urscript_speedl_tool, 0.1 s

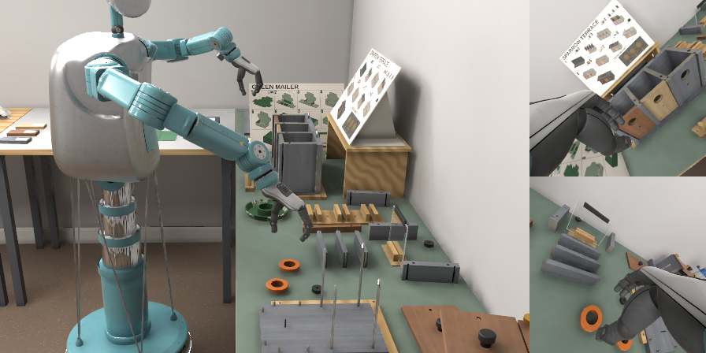R 75 676 1351, 0 100 0, 88 0 -47, 70, tips 15 4 125, 23 89 126, 6 89 125. L -52 485 2141, 0 100 0, -100 0 -4, 22, tips 15 -28 125, 21 -65 126, 4 -65 126. Base. Camera 788, 1 36 93, 100 -2 0

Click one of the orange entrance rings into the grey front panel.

speedl(in_tool([0.002, 0.000, 0.060, 0.00, 0.00, 0.00]), a=5) # right
rq_move(69) # right
set_thumb([0.000, 0.000, 0.000]) # right
set_index([0.000, 0.000, 0.000]) # right
set_middle([0.000, 0.000, 0.000]) # right
speedl(in_tool([0.000, 0.000, 0.000, 0.00, 0.00, 0.00]), a=5) # left
rq_move(197) # left
set_thumb([0.000, 0.000, 0.000]) # left
set_index([0.000, 0.000, 0.000]) # left
set_middle([0.000, 0.000, 0.000]) # left
set_base([0.000, 0.000, 0.00])
